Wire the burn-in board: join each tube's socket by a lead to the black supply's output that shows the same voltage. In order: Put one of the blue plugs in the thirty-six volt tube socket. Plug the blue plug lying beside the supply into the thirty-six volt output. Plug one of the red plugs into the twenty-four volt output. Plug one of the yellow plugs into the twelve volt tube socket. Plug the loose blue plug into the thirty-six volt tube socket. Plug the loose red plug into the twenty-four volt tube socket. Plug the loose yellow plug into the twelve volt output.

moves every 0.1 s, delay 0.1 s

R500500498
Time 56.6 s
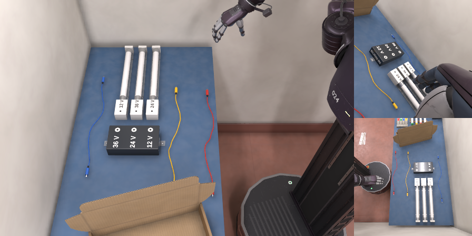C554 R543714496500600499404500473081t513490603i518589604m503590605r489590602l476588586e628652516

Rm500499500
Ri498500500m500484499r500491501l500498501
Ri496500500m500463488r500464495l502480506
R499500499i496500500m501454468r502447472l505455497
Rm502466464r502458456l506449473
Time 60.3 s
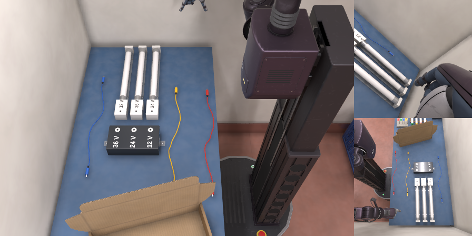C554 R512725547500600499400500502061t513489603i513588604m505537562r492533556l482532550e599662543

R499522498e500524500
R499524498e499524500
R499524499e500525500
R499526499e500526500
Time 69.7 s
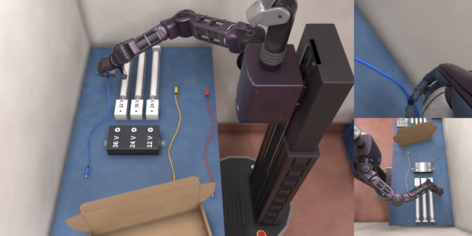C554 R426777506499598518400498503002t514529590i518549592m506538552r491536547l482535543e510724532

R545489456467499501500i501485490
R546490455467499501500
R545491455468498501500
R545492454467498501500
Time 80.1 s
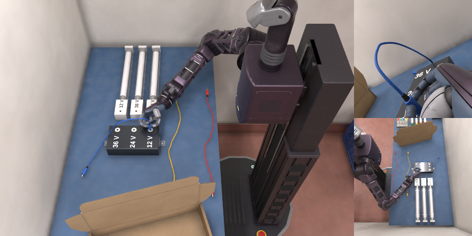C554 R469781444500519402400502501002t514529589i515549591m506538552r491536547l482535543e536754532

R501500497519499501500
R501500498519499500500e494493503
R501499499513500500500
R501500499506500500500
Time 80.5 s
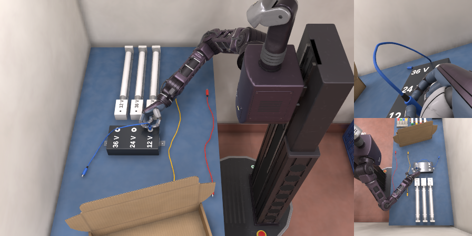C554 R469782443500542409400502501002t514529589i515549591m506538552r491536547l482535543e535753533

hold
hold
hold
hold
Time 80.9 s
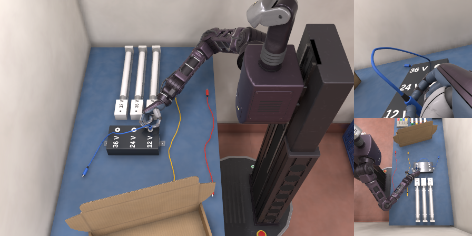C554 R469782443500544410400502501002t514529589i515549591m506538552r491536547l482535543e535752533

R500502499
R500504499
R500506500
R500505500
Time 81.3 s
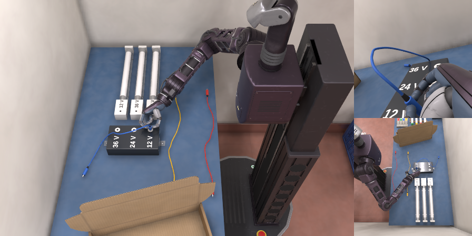C554 R469783443500544410400502501002t514529589i515549591m506538552r491536547l482535543e535753533

R500504500
hold
Rt501507497i502492495
Rt501509496i502490494
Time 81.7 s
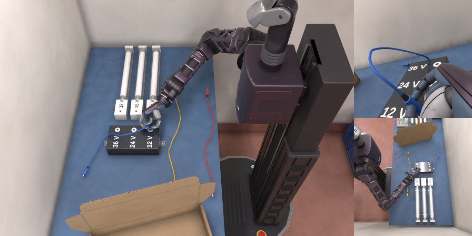C554 R469784443500544410400501500002t515529589i515548591m506538552r491536547l482535543e535753532

Rt501511495i502489493
R500501500501500500500t501513494i502487492
R500501502503500499500t501514493i502486491
R500500503505500499500i501486491
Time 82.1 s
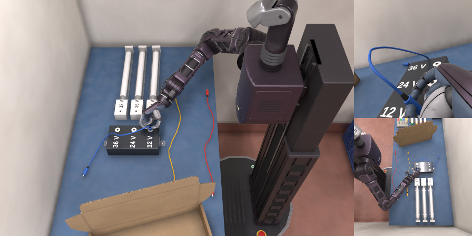C554 R469784444500545410400502500001t516530589i517548591m506538552r491536547l482535543e535753533

R499501503505500499500t501514492
R499502503505500499500
R500502503505500499500
R500502503505500499500
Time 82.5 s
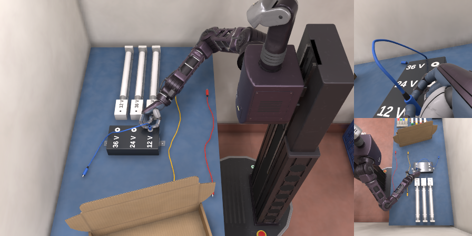C554 R469784445501550413400503501001t516530590i516548592m506538552r491536547l482535543e534751533

hold
R500502502
hold
hold
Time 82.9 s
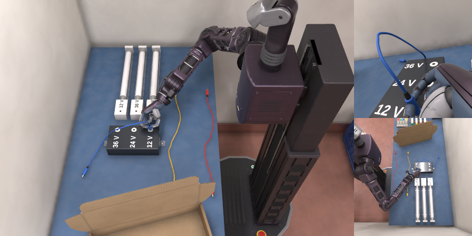C554 R469784445501553415400503500001t516529590i516549592m506538552r491536547l482535543e533750534

hold
hold
hold
R502504502t501517490i504483487
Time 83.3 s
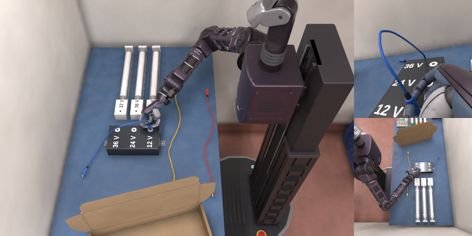C554 R469785445501553415400503500001t516529590i516549592m506538552r491536547l482535543e533750534

R504506504t502522485i505479482
R504508504
R503510503i506478481
R502512501t502521487
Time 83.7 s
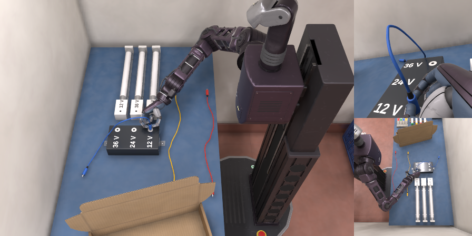C554 R469785446501552415400502500000t516531588i515549592m506538552r491536547l482535543e534751534

R502513502t501519488
R501512502t502520488i505479484
Rt502519488i504482487
hold
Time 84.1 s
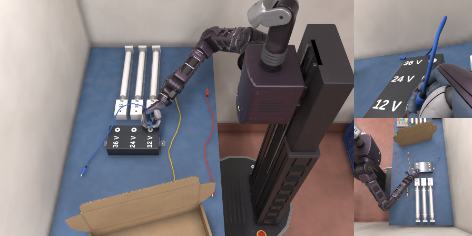C554 R470787446501552415400502500000t517535587i516543589m505538551r491536547l482535543e535751533

Rt502521485i504481484
Rt503522484i505480483
Rt503522483i505479482
Rt503523482i505479480
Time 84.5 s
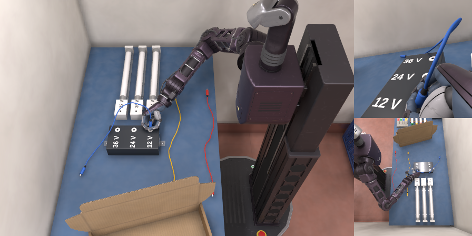C554 R470788445501552415400503500000t517536590i516542591m506538552r491536547l482535543e535752533

Rt503523481i506478479
hold
Rt503524480i506478478
hold
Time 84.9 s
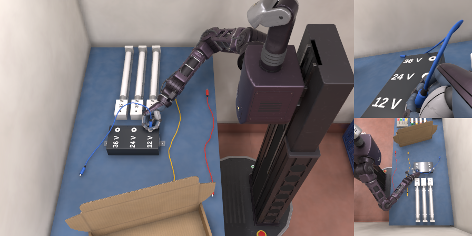C554 R470788445501553415400503500000t517536591i516542592m506538551r491536547l482535543e535752533

Rt503524479i506478477
hold
Rt499507496i501494495m500500501
Rm500499503r500499502l501499502
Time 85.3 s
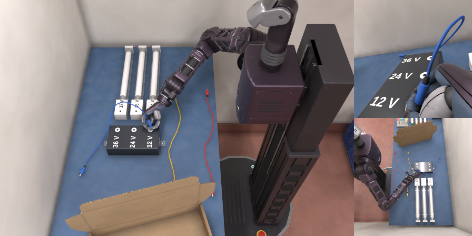C554 R470788446501553415400503500000t517536591i516542592m505538552r491536547l482535543e535752534

Rt499510494i501491493m500499504r500499503l501499503
Rt502521484i501482484r500499502
Rt505524479i503477477m500501501r500500499l500500499
Ri505477477m500501499
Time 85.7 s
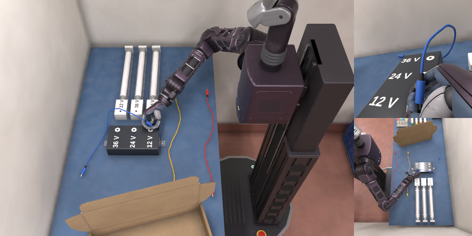C554 R470788446501553415400503501000t514537591i517543592m505536554r491535550l482534545e535752533

Rr500501498
Rl500501499
Rm500501500
Rr500500499
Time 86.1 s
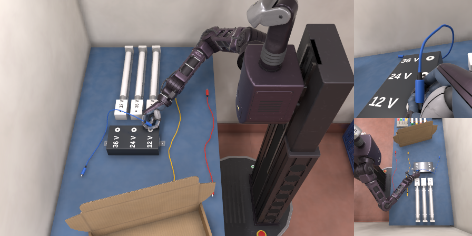C554 R470788446501553415400503501000t513537590i516542592m505537553r491536548l482535543e535752533

hold
Rt504513491i503487490m500500501r500500501
Rm500500502l501499501
Rm500499503r500499502l501499502
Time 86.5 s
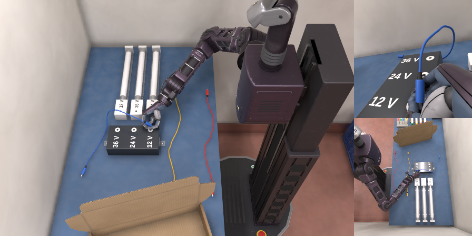C554 R470788446501553415400503501000t513537590i516543592m505538553r492536548l482535543e535752533

Rt507524480i506477478m500500502
Rm500501501r500500499l500501500
R500500499t506522481i506478479m500501500
R500494500500500500500t506521482i506479480m500501499l500500499
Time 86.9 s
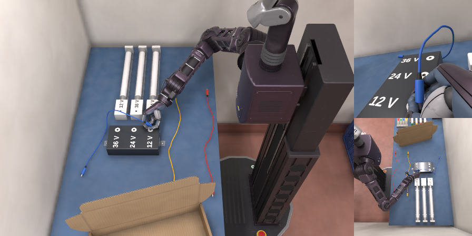C554 R470788446501553415400503501000t513537591i516542592m505537554r492535548l482535544e535752533

R501489501t501501499i500498498m500500501r500500501l500499500e498491506
R506488501500500501500t502502499m500499504r500499503l501499502
R512493500t502505497i501495496m500499505r500499504l501499503
R519497500501500500500t503509495i502490493m500500502r500500501l500500501
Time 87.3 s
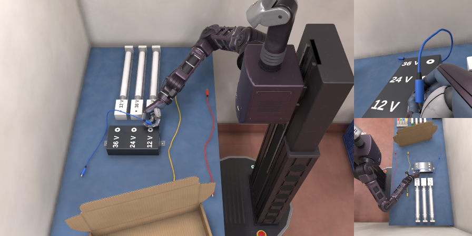C554 R471785447500553415400502501000t513537591i516543592m505537555r492535550l482534545e536750535

R523498501t503510494i502488492m500501499r500501498l500500499
R526500501501500501500t504512493i503487491
R528501501501500501500t503512492i502487490m500500498r500500498l500501498
R529504501502500501500t501501499i500499498m500500501r500499500l501500500
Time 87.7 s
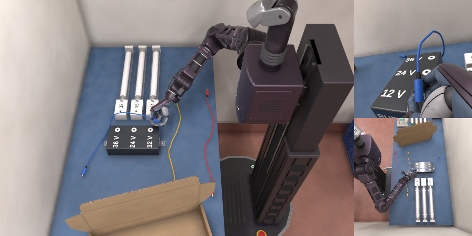C554 R480785448500555416400502501000t513537591i516542592m505537555r492536549l482534545e544751537

R529506502m500499504r500499503l500499502
R527512503t503508495i502491494l500499503
R526515504501499500500t503509495i502490493m500500501r500501500l500500501
R526518504t503510494i503488492m500501498r500501498l500501498
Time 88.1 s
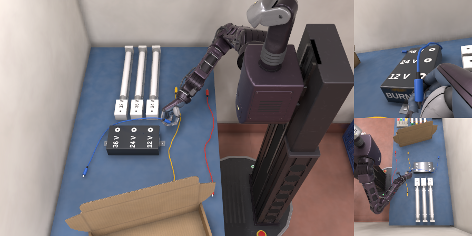C554 R491788449500556417400501501000t513537591i516543592m505536557r492534551l482533546e554752539

R526517504502500501500t503512492i503487490l501501498
R524515503m500500498r500500498l500501498
R522512503t502505497i501495496m500500499
R517508502501500500500t502506496i501494495m500500501r499500500l500499500
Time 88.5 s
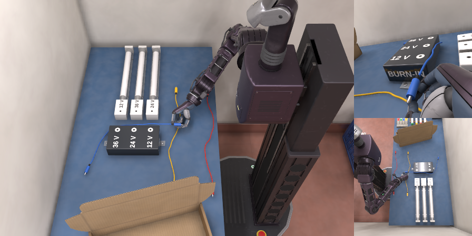C554 R501794451499557418400500501000t513537591i516543592m505537554r492535549l482535544e564753538

R512504501t503509495i502491494r500500501l500499501
R505501500501500500500t503513492i502487491r500500501
Rt504513491m500500499
Rt504511493i502489492m500500499
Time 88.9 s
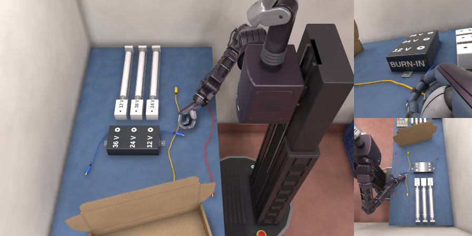C554 R505796451499558419400500501000t512537590i516543592m505537555r492535549l482534545e567752538

R500500499t504509495i502491494m500500498r500501498l501501498
Rt503505497i501495496m500500498
Rt503501498i501498498l500501498
Rt503500499i501499499m500500501r500500501l500500501
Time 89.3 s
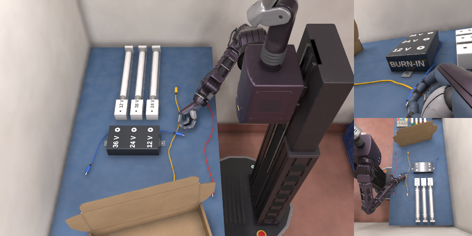C554 R505796451499558419400500501000t512536590i516543592m505537553r492536548l482535543e567752538

Rt502501499i501498499m500500503r500499502l500499502
Rt501500499i500500499m500500503l500500502
Rt501494500i500506500m500500504r500498503l500500502
Rt500486501i498513500m500500505r500498503l500499503
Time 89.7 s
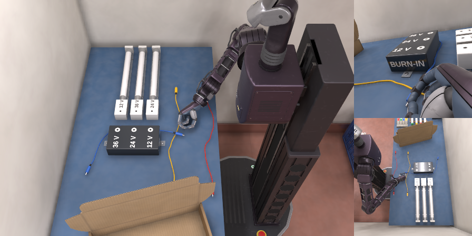C554 R505796451499558419400500501000t513534590i517545592m505537557r492535550l482535545e567752538

Rt500485501i498514500m500500505r500498503
Rt500490500m500500504r500499503
Ri499504500l500500501
Rr500501502l501499503
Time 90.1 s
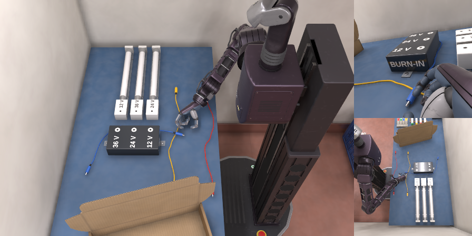C554 R505796451499558419400500501016t514520590i515559592m505537562r492533554l482533549e567752538

hold
R500497499t500501500i500499499
R500492499500499500500t501507498i501493497m500500498r500501499l500501499
R498486498502495500500t501502499i500497499m500499500r499500500l500501500
R496480498504488500500t501507498i501493498m500500499r500500499l500500499
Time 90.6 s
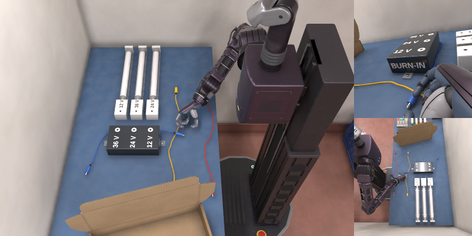C554 R505793451501559419400500499009t514524589i515554590m505537561r492534555l482533549e565751540

R493480498507481501500t500499501i500500501m500500501r500500501l500500501
R491483499509477501500t500506499i500494499m500500499r500500499l500500499e446464515
R490486498510474502500t500499501i500500501m500500501r500500501l500500501e448466509
R491487498510473503500t500498501i499503501e452469503
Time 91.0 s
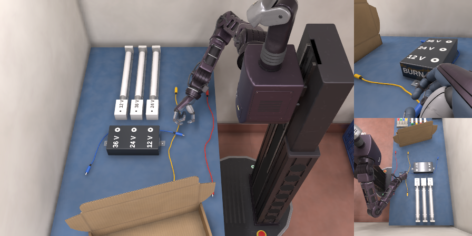C554 R503786451522567429404500471004t515527589i515551590m505536561r492534555l482533549e546738545

R490488498510472504500i499504502e457474498
R489489497509472505500e461478495
R488491496508471506500
R487494495508471508500
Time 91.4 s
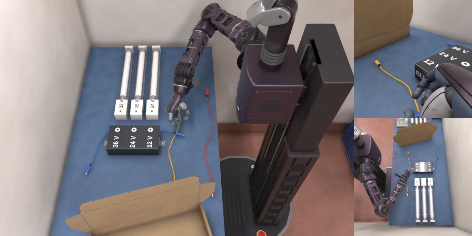C554 R499783451540577450422500438009t515524590i514555592m505536562r492534556l482533550e530730544

R486496495508471508500
R487498495507471509500
R487499495505472509500
R487501496504472510500
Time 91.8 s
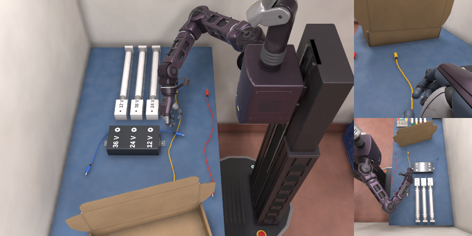C554 R494782451545586475451500413009t515524590i514555592m505536562r492534556l482533550e519730537

R489505496504473510500
R493511497503475509500
R497514497502481507500
R501515498501488504500
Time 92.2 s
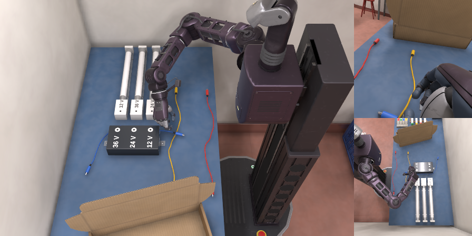C554 R491786450540591492482500402009t515524590i514555592m505536562r492534556l482533550e512733530

R502512499501495503500
R502507499
hold
R501500499500500500500
